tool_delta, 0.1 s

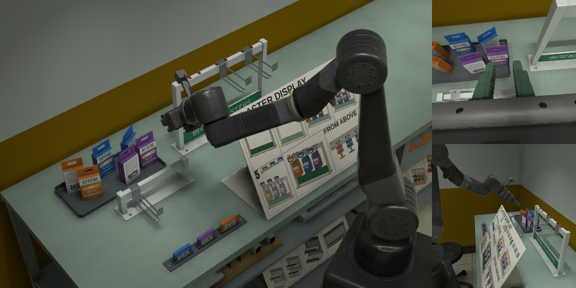R -134 1138 1351, -46 67 58, 78 -1 63, 24. Base. Camera 1363, -1 67 74, 100 2 0

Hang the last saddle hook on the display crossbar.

R463445510501501500500
